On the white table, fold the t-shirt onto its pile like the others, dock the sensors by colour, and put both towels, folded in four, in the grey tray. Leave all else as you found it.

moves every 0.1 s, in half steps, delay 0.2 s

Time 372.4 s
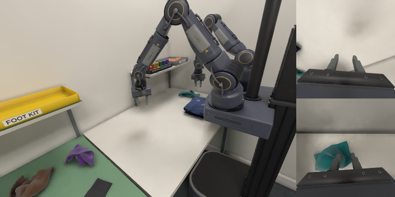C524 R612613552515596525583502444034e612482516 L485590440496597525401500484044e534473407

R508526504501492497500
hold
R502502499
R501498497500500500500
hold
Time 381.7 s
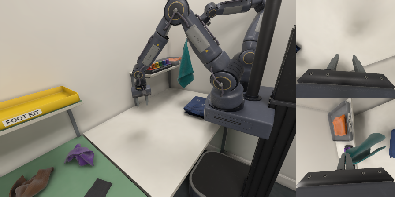C524 R575506526451571551549570448003e682463488 L485590440496597525401500484044e534474407

hold
hold
hold
hold
hold
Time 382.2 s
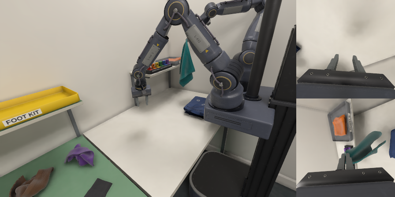C524 R575506526451571551549570448003e682463488 L485590440496597525401500484044e534474407

hold
hold
hold
hold
hold
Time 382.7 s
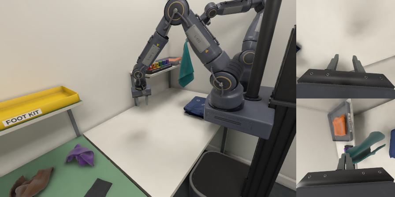C524 R575506526451571551549570448003e682463488 L485590440496597525401500484044e534474407

hold
hold
hold
hold
hold
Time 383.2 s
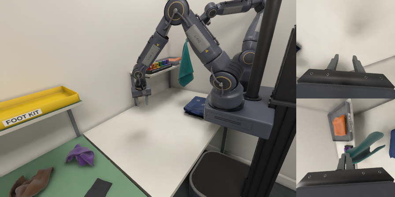C524 R575506526451571551549570448003e682463488 L485590440496597525401500484044e534474407

hold
hold
hold
hold
hold
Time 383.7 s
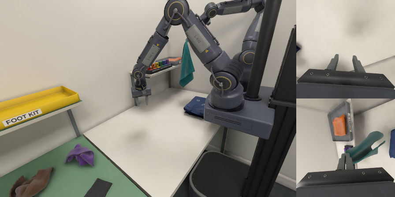C524 R575506526451571551549570448003e682463488 L485590440496597525401500484044e534474407

hold
hold
hold
hold
hold
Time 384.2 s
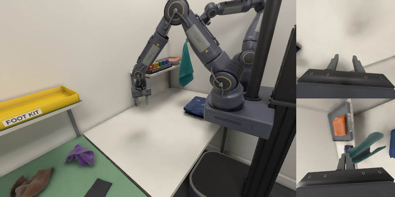C524 R575506526451571551549570448003e682463488 L485590440496597525401500484044e534474407

hold
hold
hold
hold
hold
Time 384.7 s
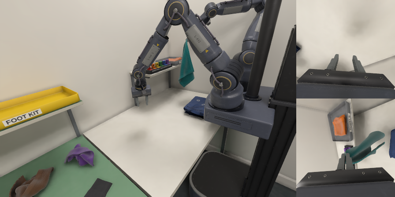C524 R575506526451571551549570448003e682463488 L485590440496597525401500484044e534474407

hold
B499503500
B496510500
B491521500
B487532501
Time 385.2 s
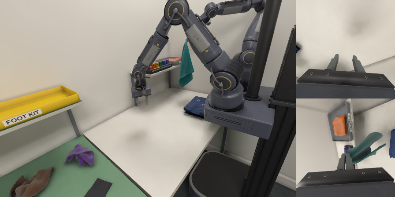C524 R575506525451571551549570448003e681463487 L485590439496597525401500484044e534474406

R498496490503500501500 B483542501
B480550501
B477556500
B475559501
B473564501
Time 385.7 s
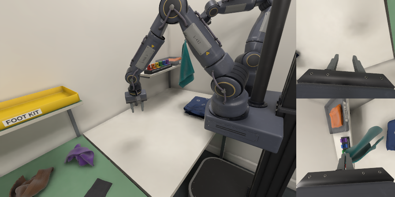C524 R566506502451571551549571449003e673463465 L476590416496597525401500484044e526473383

B474564501
B474564501
B475562501
B477556501
B479551501
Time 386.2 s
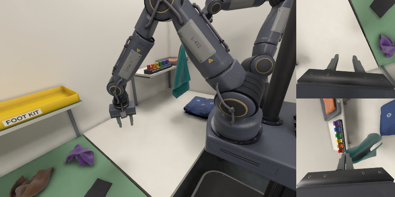C524 R554506468451571551549571449003e661463431 L464590382496597525401500484044e514474349

B483543501
B486535501
B491523500
B494513500
hold
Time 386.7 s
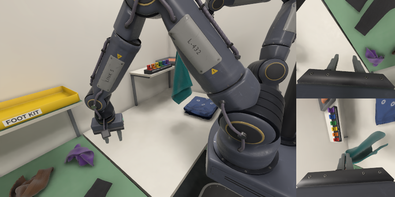C524 R546506446451571551549571449003e653463410 L457590360496597525401500483044e507474328

hold
hold
hold
hold
hold
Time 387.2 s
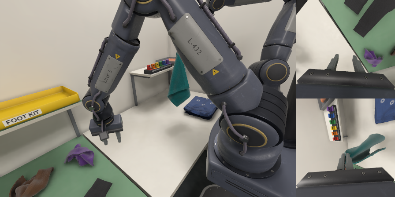C524 R546506446451571551549571449003e653463409 L457590360496597525401500484044e506474327

hold
hold
hold
hold
hold
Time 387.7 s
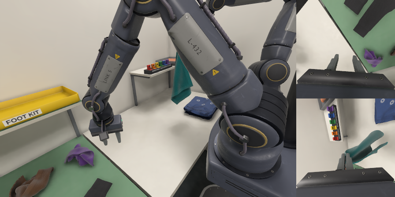C524 R546506446451571551549571449003e653463409 L457590359496597525401500484044e506474327

hold
hold
hold
hold
hold
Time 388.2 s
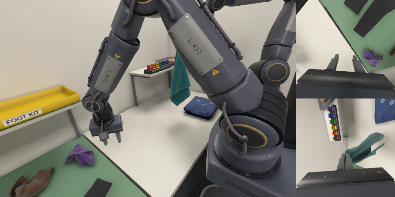C524 R546506446451571551549571449003e653463409 L457590359496597525401500484044e506474327

hold
hold
hold
hold
hold
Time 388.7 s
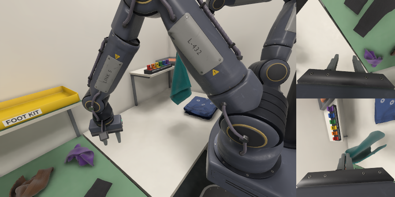C524 R546506446451571551549571449003e653463409 L457590359496597525401500484044e506474327

hold
hold
hold
hold
hold
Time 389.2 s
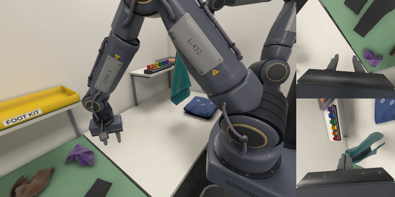C524 R546506446451571551549571449003e653463409 L457590359496597525401500484044e506474327

hold
hold
hold
hold
hold
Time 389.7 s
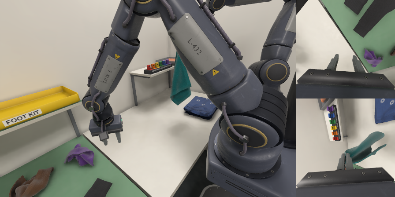C524 R546506446451571551549571449003e653463409 L457590359496597525401500484044e506474327

hold
hold
hold
hold
hold
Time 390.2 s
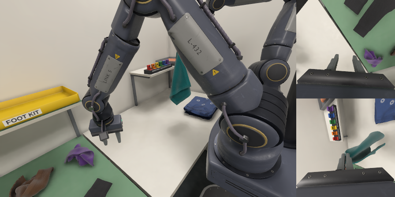C524 R546506446451571551549571449003e653463409 L457590359496597525401500484044e506474327

hold
hold
hold
hold
hold
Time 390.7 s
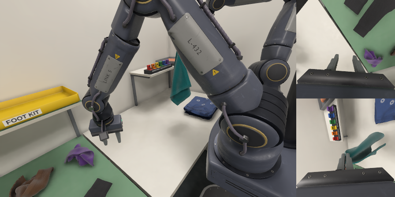C524 R546506446451571551549571449003e653463409 L457590359496597525401500484044e506474327

hold
hold
hold
hold
hold
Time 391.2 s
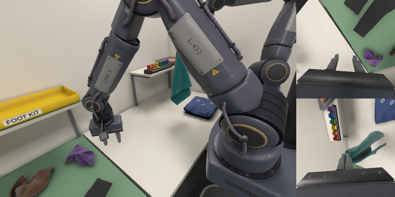C524 R546506446451571551549571449003e653463409 L457590359496597525401500484044e506474327

hold
hold
hold
hold
hold
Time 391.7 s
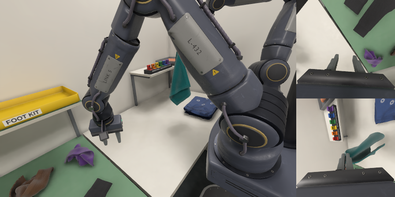C524 R546506446451571551549571449003e653463409 L457590359496597525401500484044e506474327

hold
hold
hold
hold
hold
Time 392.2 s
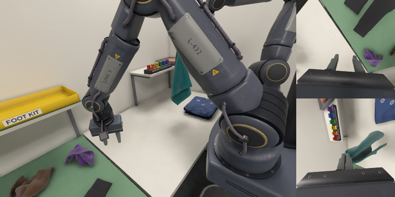C524 R546506446451571551549571449003e653463409 L457590359496597525401500484044e506474327

hold
hold
hold
hold
hold
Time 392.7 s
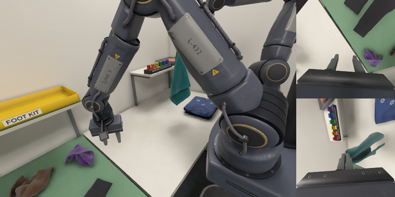C524 R546506446451571551549571449003e653463409 L457590359496597525401500484044e506474327

hold
hold
hold
hold
hold
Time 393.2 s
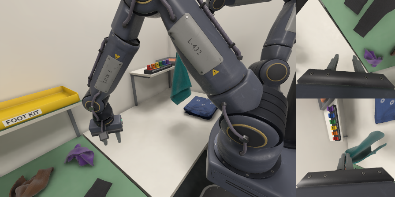C524 R546506446451571551549571449003e653463409 L457590359496597525401500484044e506474327

hold
hold
hold
hold
hold
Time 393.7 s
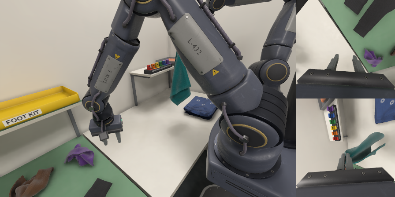C524 R546506446451571551549571449003e653463409 L457590359496597525401500484044e506474327

hold
hold
hold
hold
hold
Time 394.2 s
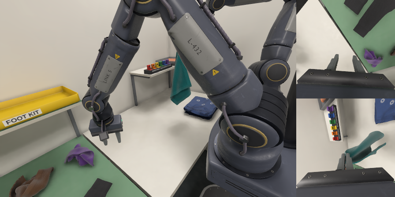C524 R546506446451571551549571449003e653463409 L457590359496597525401500484044e506474327

hold
hold
hold
hold
hold
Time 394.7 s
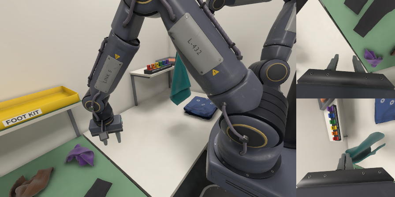C524 R546506446451571551549571449003e653463409 L457590359496597525401500484044e506474327

hold
hold
hold
hold
hold
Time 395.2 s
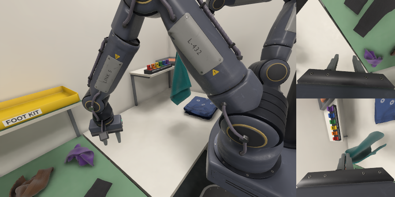C524 R546506446451571551549571449003e653463409 L457590359496597525401500484044e506474327

hold
hold
hold
hold
hold
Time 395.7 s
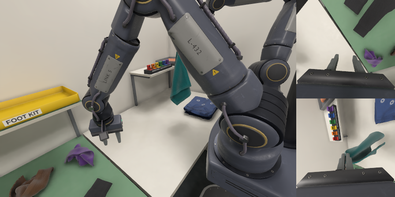C524 R546506446451571551549571449003e653463409 L457590359496597525401500484044e506474327

hold
hold
hold
hold
hold
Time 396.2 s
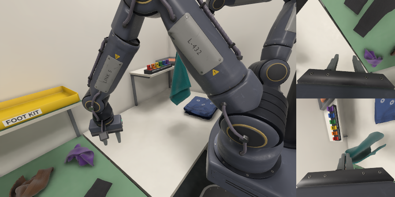C524 R546506446451571551549571449003e653463409 L457590359496597525401500484044e506474327

hold
hold
hold
hold
hold
hold
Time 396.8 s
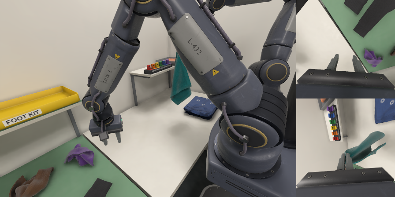C524 R546506446451571551549571449003e653463409 L457590359496597525401500484044e506474327

hold
hold
hold
hold
hold
hold
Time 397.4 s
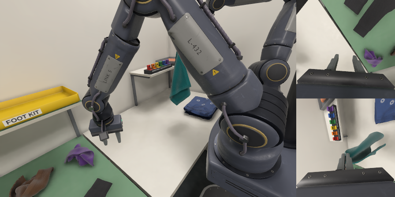C524 R546506446451571551549571449003e653463409 L457590359496597525401500484044e506474327

hold
hold
hold
hold
hold
hold
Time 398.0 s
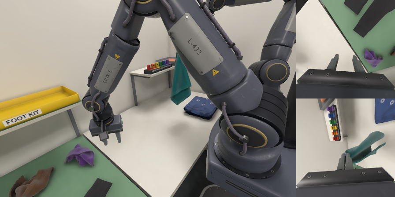C524 R546506446451571551549571449003e653463409 L457590359496597525401500484044e506474327

hold
hold
hold
hold
hold
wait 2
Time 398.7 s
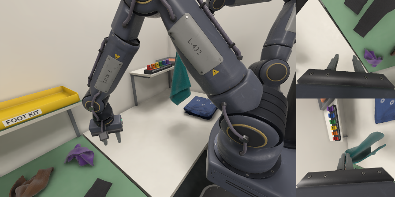C524 R546506446451571551549571449003e653463409 L457590359496597525401500484044e506474327

hold
hold
hold
hold
hold
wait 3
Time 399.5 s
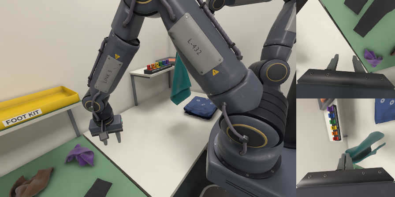C524 R546506446451571551549571449003e653463409 L457590359496597525401500484044e506474327

hold
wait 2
R500500500500502500500 L502500506501500502500
R497500503500506500500 L503502514501498504500
R494502507501512502500 L504502522502498506500
R492504512501516502500 L505502524500498506500
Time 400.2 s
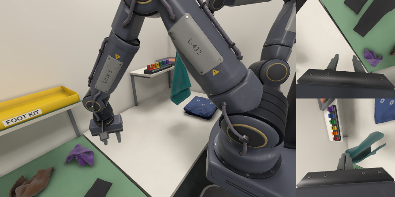C524 R546506446452571552548571448003e652463409 L457591361495597526401499483044e506474327

R486504514501520502500 L506504528500498506500
R485504516500522500500 L507504531503496507500
R485506516500524500500 L508504538503496509500
R485506516500526500500 L508502540504498511500
R485506516501526502500 L512502543506498511500
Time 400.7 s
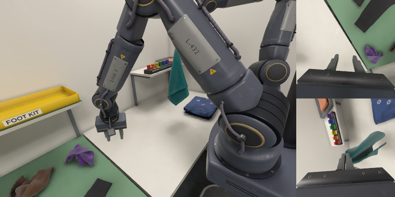C524 R542508450461571559539571441003e643461411 L458592369488596527402493480044e508474331

R484506514501524502500 L515500546506496511500
R484506514500524500500 L516500549507496512500
R485506516500524500500 L518498553509496512500
R485506516500524500500 L520496554511496511500
R485506516500524500500 L524494557511496513500
